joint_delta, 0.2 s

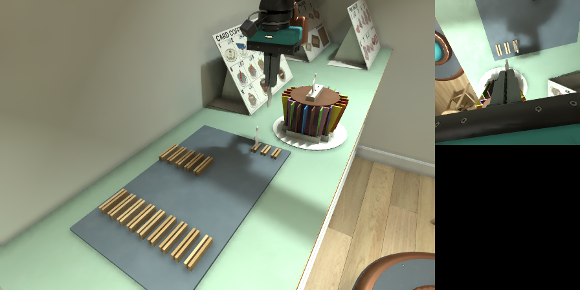R joints 19 -3 96 0 86 85, 599 -189 221, 0 0 -100, 97 -25 0, 2. Camera 502 420 462, 31 -76 -57, -94 -34 -5

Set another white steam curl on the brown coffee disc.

R525500436500565472498
